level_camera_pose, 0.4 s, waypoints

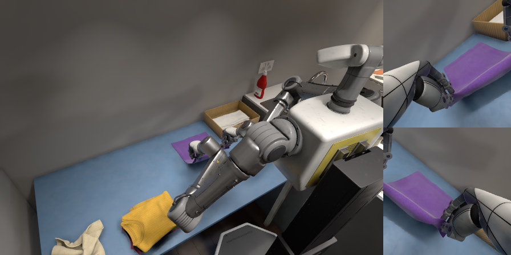R 260 948 953, -2 100 3, -55 -4 83, 2, tips 18 45 132, 26 63 135, 7 63 135, -11 59 131. L 81 948 845, -2 100 3, 49 4 -87, 0, tips 18 -47 133, 27 -62 136, 7 -62 136, -11 -55 132. Base. Camera 1081, 4 66 75, 100 -5 0
R565737488498600503445496583002t500500500i500500500m500500500r500500500 L520737461498600503549504413000t500500500i500500500m500500500r500500500 B500500500

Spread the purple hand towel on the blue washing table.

R571748479498600503445497583000t502520491i497486494m500493497r500499500 L526748451499600503549503413000t502480490i496516493m499509496
